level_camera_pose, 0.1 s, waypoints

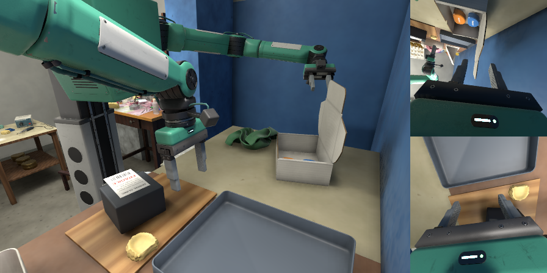R -44 264 437, 9 99 -5, -59 1 -81, 82. L 438 152 865, -23 51 -83, 96 0 -26, 46. Base. Camera 396, -1 37 93, 100 3 0
R489566359509599495441501419082 L610538466477551417596500474046 B500500500

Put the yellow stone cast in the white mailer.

R477566350507600495436501423082 B500500501
